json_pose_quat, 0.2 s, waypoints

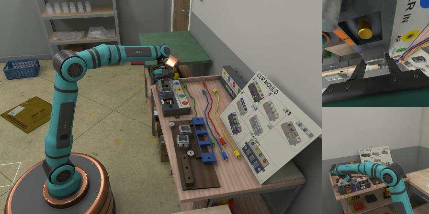R 621 388 939, 18 -67 -72, 96 26 0, 53. Camera 706 -725 1671, -8 79 -61, 99 10 0
{"arm": {"position": [0.621, 0.388, 0.939], "rotation": [0.295, 0.563, 0.738, -0.226], "gripper": 0.053}}

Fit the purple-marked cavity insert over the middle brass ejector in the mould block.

{"arm": {"position": [0.621, 0.388, 0.936], "rotation": [0.296, 0.560, 0.741, -0.224], "gripper": 0.064}}
